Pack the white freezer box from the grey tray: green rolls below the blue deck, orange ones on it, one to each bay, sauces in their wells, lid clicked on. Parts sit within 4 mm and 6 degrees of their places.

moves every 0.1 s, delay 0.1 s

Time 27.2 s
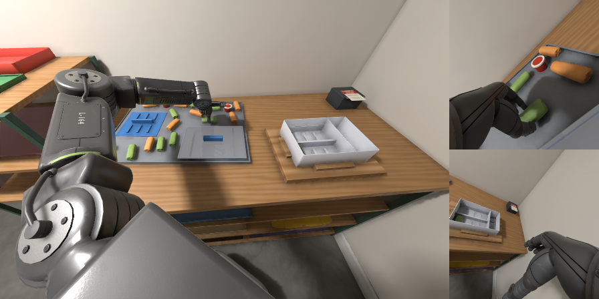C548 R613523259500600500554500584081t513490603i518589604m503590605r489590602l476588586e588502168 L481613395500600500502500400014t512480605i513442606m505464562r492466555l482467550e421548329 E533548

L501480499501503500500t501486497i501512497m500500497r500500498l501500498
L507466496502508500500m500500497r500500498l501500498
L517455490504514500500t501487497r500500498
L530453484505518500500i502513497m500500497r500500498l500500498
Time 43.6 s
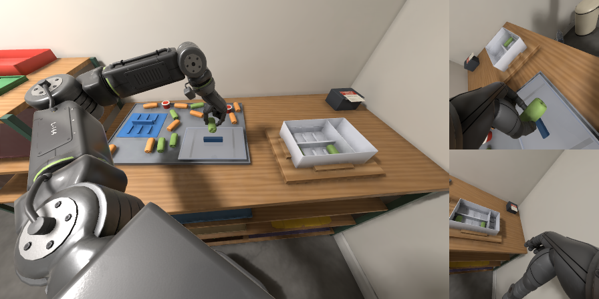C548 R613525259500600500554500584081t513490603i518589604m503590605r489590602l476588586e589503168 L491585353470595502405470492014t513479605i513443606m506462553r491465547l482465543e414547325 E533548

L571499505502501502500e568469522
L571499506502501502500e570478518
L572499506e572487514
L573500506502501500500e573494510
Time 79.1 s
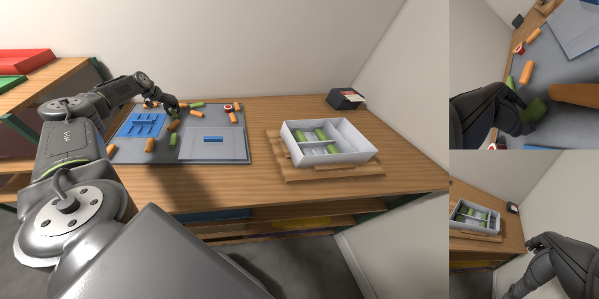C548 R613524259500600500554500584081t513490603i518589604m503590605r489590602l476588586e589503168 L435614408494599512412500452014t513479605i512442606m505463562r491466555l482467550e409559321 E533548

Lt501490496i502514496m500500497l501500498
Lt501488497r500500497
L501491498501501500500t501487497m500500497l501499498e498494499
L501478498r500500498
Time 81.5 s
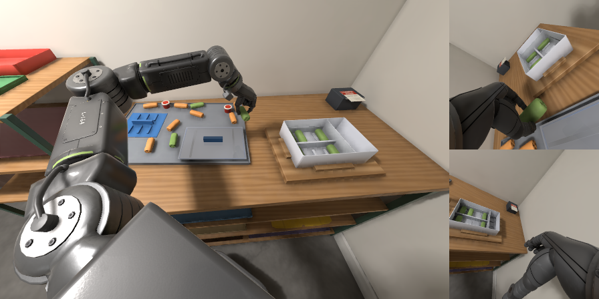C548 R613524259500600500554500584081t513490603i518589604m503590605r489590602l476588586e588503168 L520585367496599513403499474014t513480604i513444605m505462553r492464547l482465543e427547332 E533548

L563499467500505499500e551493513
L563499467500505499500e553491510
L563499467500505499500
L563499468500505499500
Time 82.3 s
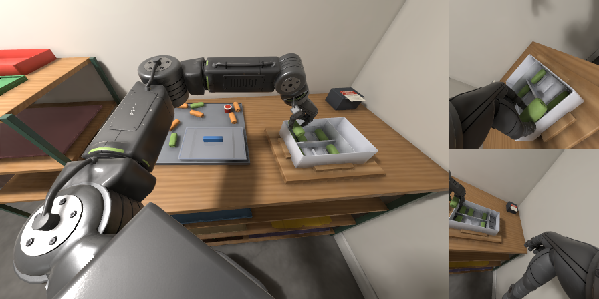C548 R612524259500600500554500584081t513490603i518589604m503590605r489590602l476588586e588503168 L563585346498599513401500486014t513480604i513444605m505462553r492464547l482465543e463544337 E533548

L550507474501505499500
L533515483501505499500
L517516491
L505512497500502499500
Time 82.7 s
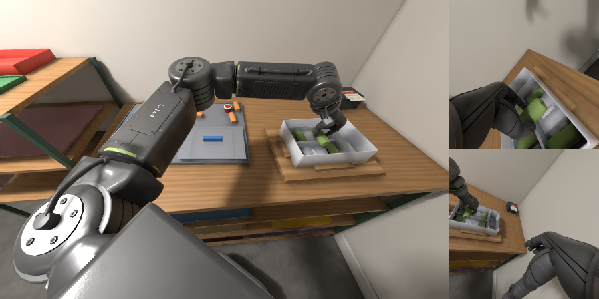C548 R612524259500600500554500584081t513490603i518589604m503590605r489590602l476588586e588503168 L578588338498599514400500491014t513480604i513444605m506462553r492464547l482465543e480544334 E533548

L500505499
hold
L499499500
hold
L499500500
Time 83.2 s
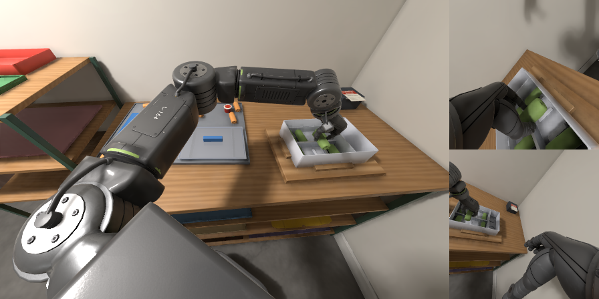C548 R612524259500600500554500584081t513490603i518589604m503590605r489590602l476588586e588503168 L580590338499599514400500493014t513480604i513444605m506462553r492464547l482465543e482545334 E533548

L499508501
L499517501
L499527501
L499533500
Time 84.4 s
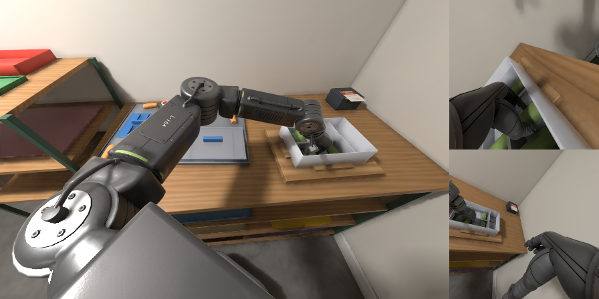C548 R612525259500600500554500584081t513490603i518589604m503590605r489590602l476588586e588503168 L580609338499599514400500493014t513480604i513444605m505462553r492464547l482465543e483554334 E533548

hold
hold
hold
L497499500
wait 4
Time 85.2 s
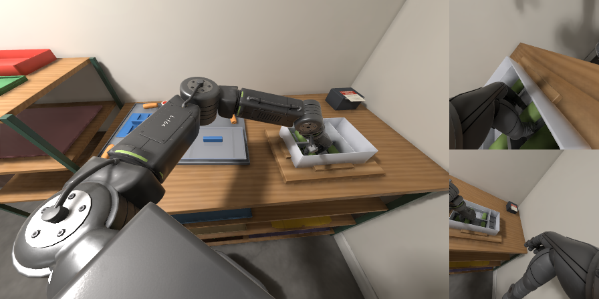C548 R612525259500600500554500584081t513490603i518589604m503590605r489590602l476588586e588503168 L579609338499599514400500493014t513480604i513444605m505462553r492464547l482465543e483554334 E533548

Lt501493499i501506499
Lt499500500i500501500
Lt500501500i500499500
Lt500502500i500499500
Lt500502500i500498500
Li500498500
hold
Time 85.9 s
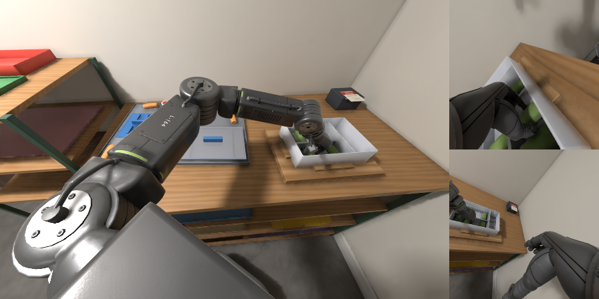C548 R612525259500600500554500584081t513490603i518589604m503590605r489590602l476588586e588503168 L579609338499599514400500493018t512482605i512442605m505462553r492464547l482465543e483554334 E533548

hold
L499493500
L499481500
L498467500i500499500m500501502r500500501l500500501
L497456500m500501506r500503503l501502502
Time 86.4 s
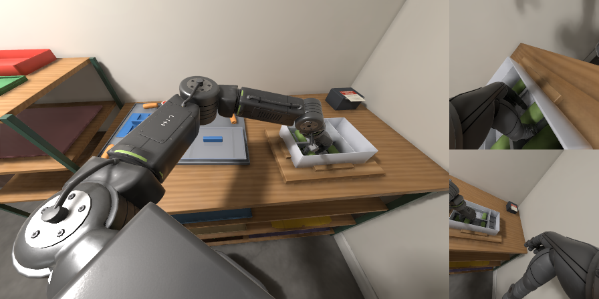C548 R612525259500600500554500584081t513490603i518589604m503590605r489590602l476588586e588503168 L580607338499599514400500493019t512483605i512440605m505462553r492464547l482465543e482553334 E533548

L485455502i500499500m500502506r500502505l500502504
L466463505501501500500m500500505r500501503l500501503
L447475508502501500500m500500504r500500502
L435487511r500500502l500499503
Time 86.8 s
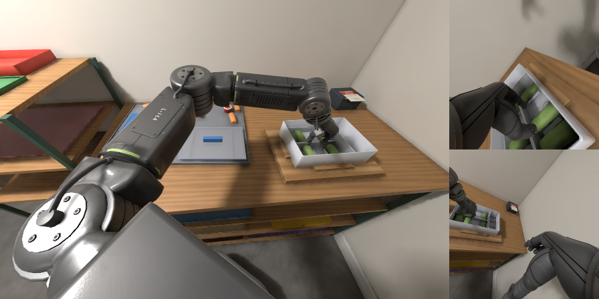C548 R612525259499600500554500584081t513490603i518589604m503590605r489590602l476588586e588503168 L575594339499599514400500493019t512483605i512439605m506464559r492466551l482467546e477547335 E533548

L429495511502500501500e434498507
L428499511r500500502l500500501e432499502
L428500511501500501500m500500501r500500502l500500501e432501497
L428501511501500501500r500500502l501501501e432505492
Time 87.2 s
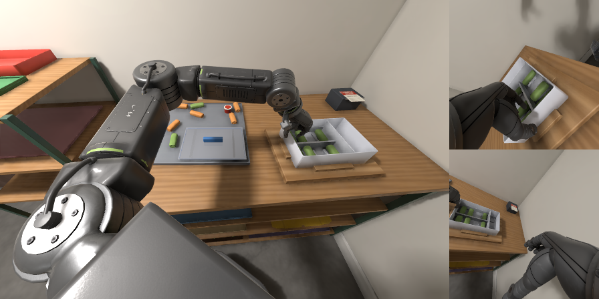C548 R612525259500600500554500584081t513490603i518589604m503590605r489590602l476588586e588503168 L554591343500599517400501493019t512483605i512439605m506464562r492466553l482466549e456546338 E533548

L428501511501500501500e432507487
L427501511502500501500e432507481
L427500511e433507476
L428500511501500501500
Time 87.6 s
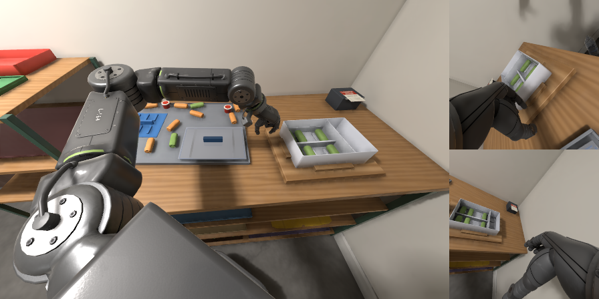C548 R613524259500600500554500584081t513490603i518589604m503590605r489590602l476588586e588503168 L531590347500598519400501493019t512483605i512439605m506464562r492466555l482467550e433547334 E533548

L428500511501500501500
L428501511502500501500
L428501511
L428501511
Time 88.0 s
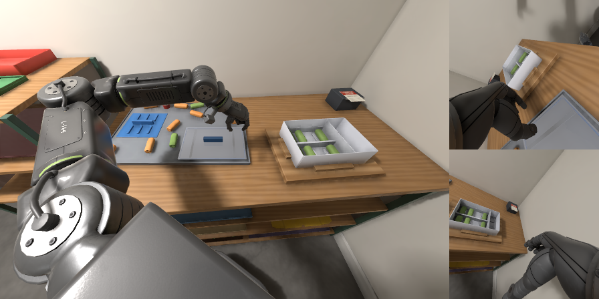C548 R613525259500600500554500584081t513490603i518589604m503590605r489590602l476588586e589503168 L507591351500598521400501493019t512483605i512439605m506464562r492466555l482467550e412551324 E533548

L429500511501500501500
L429500511502500501500
L428501511
L428501511502500501500e473512456
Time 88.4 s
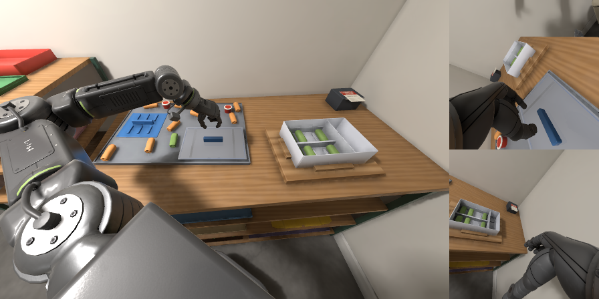C548 R613525259500600500554500584081t513490603i518589604m503590605r489590602l476588586e589503168 L484591355500597523400501493019t512483605i512439605m506464562r492466555l482467550e397555309 E533548

L428505511
L430510511502500501500
L435519510
L444530508502500501500
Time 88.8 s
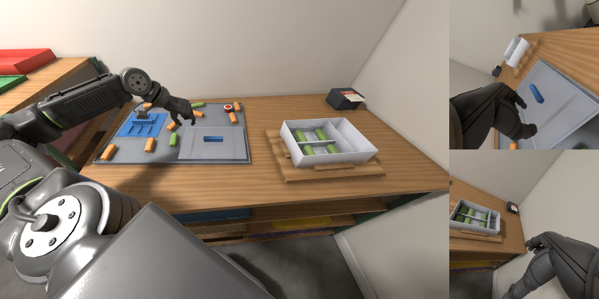C548 R613524259500600500554500584081t513490603i518589604m503590605r489590602l476588586e589503169 L461592359500597525400501493019t512483605i512439605m506464562r492466555l482467550e388558295 E533548

L459535505502500501500
L476534502e496506488
L489525500501500501500
hold
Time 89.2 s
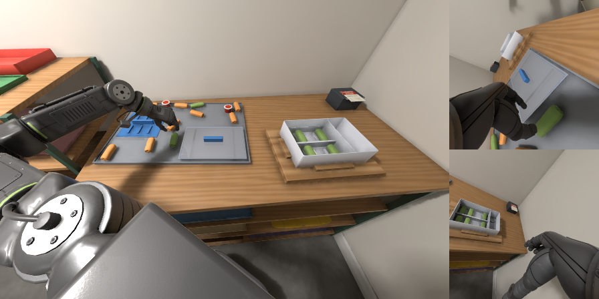C548 R613524259500600500554500584081t513490603i518589604m503590605r489590602l476588586e589503169 L446602362499596527400501494019t512483605i512439605m506464562r492466555l482467550e385560288 E533548

hold
L500501499
hold
hold
hold
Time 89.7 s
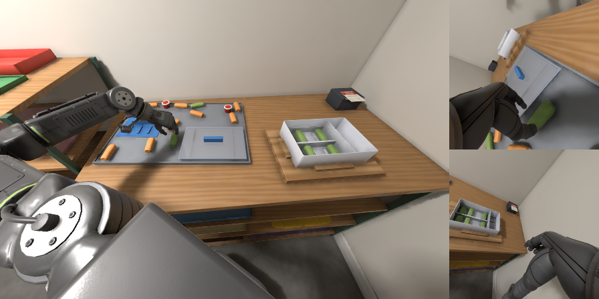C548 R613524259500600500554500584081t513490603i518589604m503590605r489590602l476588586e589503168 L445606362499596527400500494019t512483605i512439605m506464562r492466555l482467550e385561287 E533548

hold
L502499499
hold
hold
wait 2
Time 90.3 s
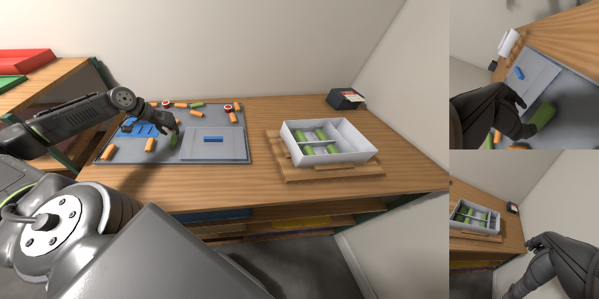C548 R613524259500600500554500584081t513490603i518589604m503590605r489590602l476588586e589503168 L445606362499596527400500494019t512483605i512439605m506464562r492466555l482467550e385561287 E533548

L500508499t500502500i500497500
L500516499501499500500
L500522499
L500521500
L500515499
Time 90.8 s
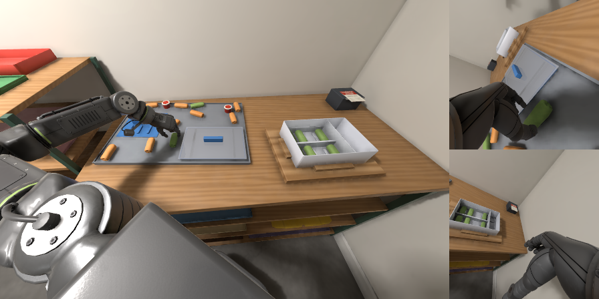C548 R613524259500600500554500584081t513490603i518589604m503590605r489590602l476588586e589503168 L445610362498596528400500493022t512485605i512436605m506464562r492466555l482467550e385561287 E533548

hold
hold
hold
hold
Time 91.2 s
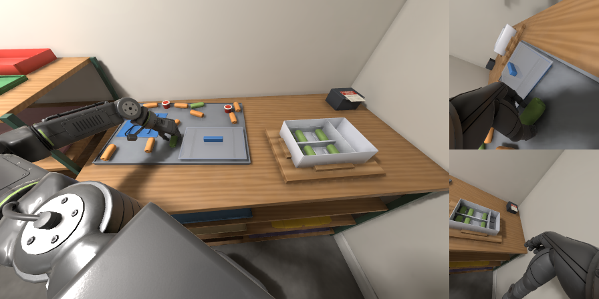C548 R613524259500600500554500584081t513490603i518589604m503590605r489590602l476588586e589503169 L445614362498596528400500493022t512485605i512436605m506464562r492466555l482467550e385561288 E533548

Lt500494500i500506500
Lt500488500i500512500
Lt501488500i501513500
Lt501496499i501504499
Lt501492497i501508497m500500498r500500498l500500499
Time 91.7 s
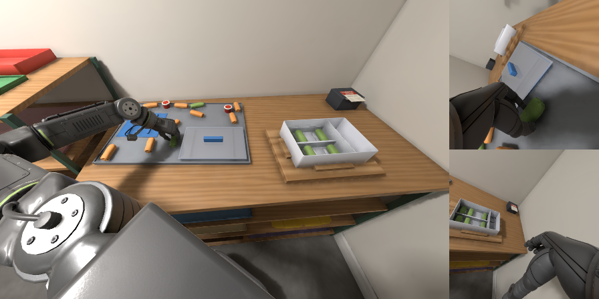C548 R613524259500600500554500584081t513490603i518589604m503590605r489590602l476588586e589503169 L445614362498596528400500493013t512479605i512442606m506464562r492466555l482467550e385561288 E533548

Lt501488496i502512496m500500497l500500498
L500492500r500500497
L501479499t501487497i502512497m500500497l501500498
L509465499m500500497r500500498l501500498
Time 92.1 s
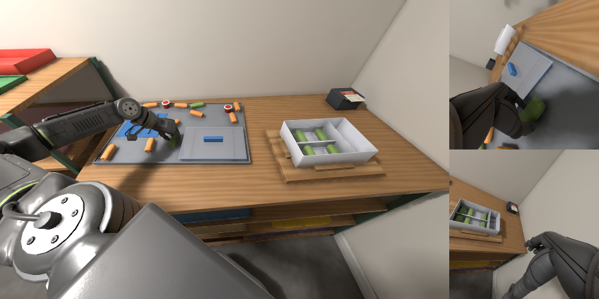C548 R613524259500600500554500584081t513490603i518589604m503590605r489590602l476588586e589503168 L445614362498596528400500493013t513478604i513443605m506464560r492466553l482467548e385560288 E533548

L521455499r500500498
L536453499m500500497r500500498l500500498
L549457499
L557463499m500500497r500500498l500500498
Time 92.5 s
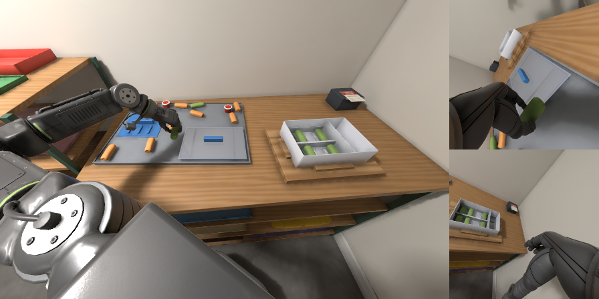C548 R613524259500600500554500584081t513490603i518589604m503590605r489590602l476588586e589503169 L451601362498596528400500493012t513478604i513443605m506464556r492466551l483467546e386559290 E533548

L561468499
L564473499
L566478498m500499499r499499499l500499499
L567484498
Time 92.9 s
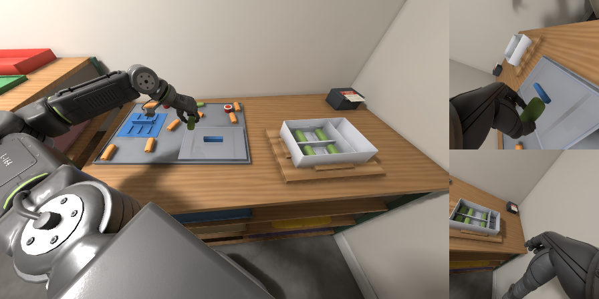C548 R613524259500600500554500584081t513490603i518589604m503590605r489590602l476588586e589503168 L470590362498596528400500493012t513478604i513443605m506464554r492466549l482467544e392556303 E533548

L568489498e540486543
L569493498
L569496498m500499500r500499499l500499499
L569498498
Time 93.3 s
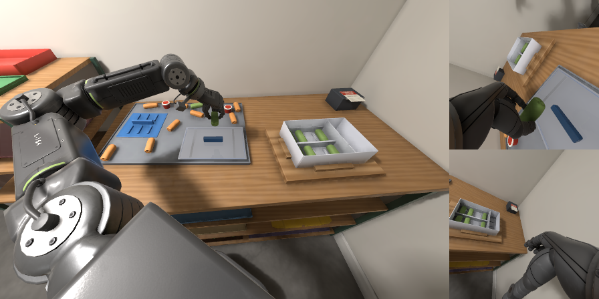C548 R613525259500600500554500584081t513490603i518589604m503590605r489590602l476588586e589503168 L493586362498596527400500493013t513478604i513443605m506463553r491466548l482466543e405552318 E533548

L570499498
L570499499e558489531
L570499499e562488527
L569499499e563488522
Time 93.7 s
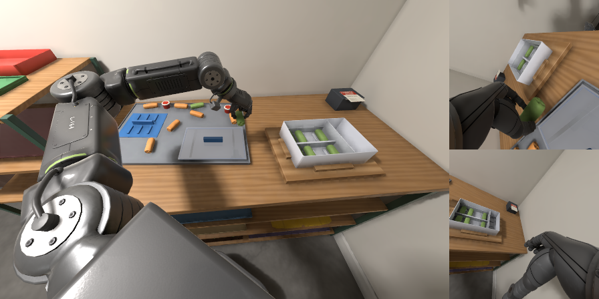C548 R613525259500600500554500584081t513490603i518589604m503590605r489590602l476588586e589503168 L516585362498596527400500493013t513478604i513443605m506462553r492465547l482465543e423548330 E533548

L569499499
L569499499
L569499499
L569499499
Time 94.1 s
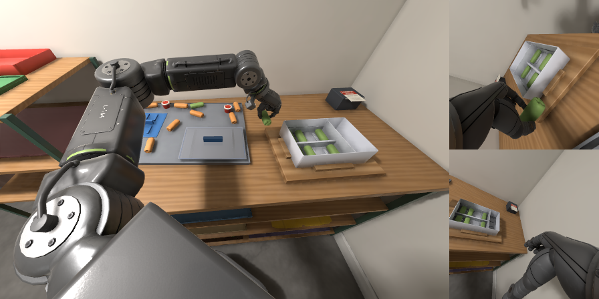C548 R613524259500600500554500584081t513490603i518589604m503590605r489590602l476588586e588503168 L539585361498596527400499493013t513478604i513443605m506462553r492465547l482465543e444545336 E533548

L568499499e569498499
L568499499e570500494
L568499500e572500488
L568500500501500499500e573504482
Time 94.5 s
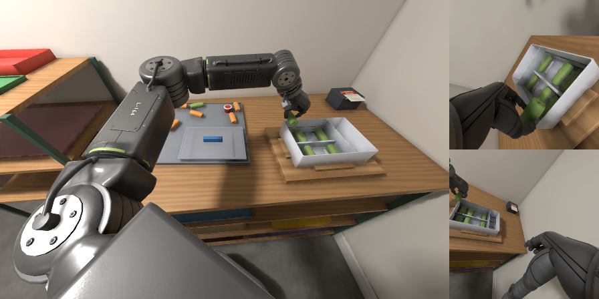C548 R612524259500600500554500584081t513490603i518589604m503590605r489590602l476588586e588503168 L562585361497596527400499493013t513478604i513443605m506462553r492465547l482465543e467544337 E533548

L566503500e574508476
L555508500e562511475
L536515500
L518517500
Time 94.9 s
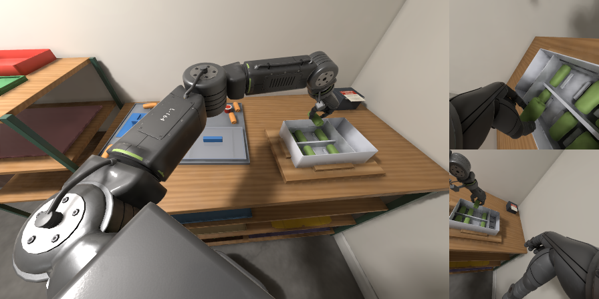C548 R612525259500600500554500584081t513490603i518589604m503590605r489590602l476588586e588503168 L584586361497596527400499493013t513478604i513443605m506462553r492465547l482465543e490546330 E533548

hold
L500505502
hold
hold
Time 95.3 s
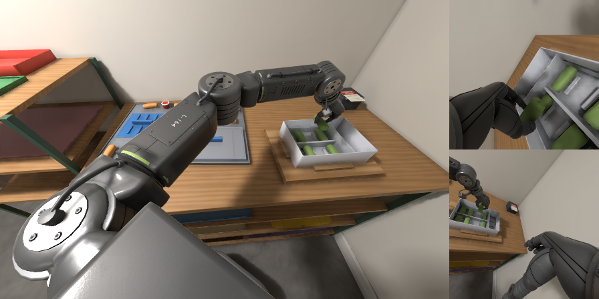C548 R612525259500600500554500584081t513490603i518589604m503590605r489590602l476588586e588503168 L589591361498596527400500493013t513478604i513443605m506462553r492465547l482465543e496549327 E533548

hold
hold
hold
L497499500
L496499500
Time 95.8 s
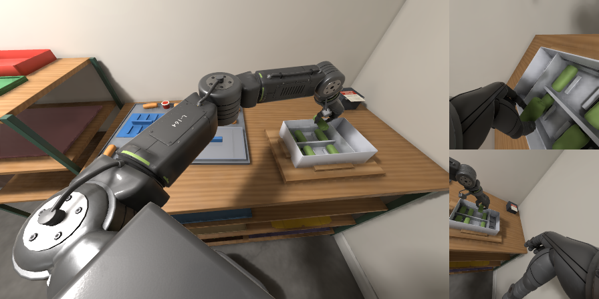C548 R612525259500600500554500584081t513490603i518589604m503590605r489590602l476588586e588503168 L589591361498596528400500493013t513478604i513443605m506462553r492465547l482465543e496549327 E533548

Lt503488497i501512497r500499500
hold
hold
hold
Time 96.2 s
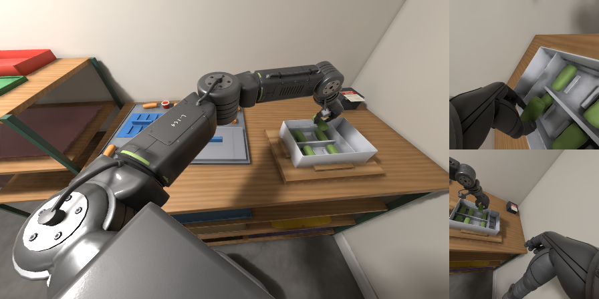C548 R612525259500600500554500584081t513490603i518589604m503590605r489590602l476588586e588503168 L589591362498596528400500493014t514479604i513443605m506462553r492464547l482465543e495549328 E533548

L498508500500501500500t500487497
L498517501501502500500
L498527501501502500500
L498533500
